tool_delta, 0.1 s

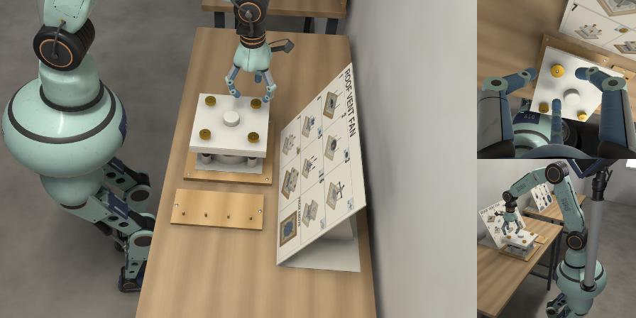R 51 898 984, 5 100 -1, -28 0 -96, 69, tips 0 -43 146, 37 21 146, -37 21 147. Base. Camera 1071, 1 77 64, 100 -1 0

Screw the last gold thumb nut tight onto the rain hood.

R480503473503515500506t500498500i503502500m497502500 B500500500
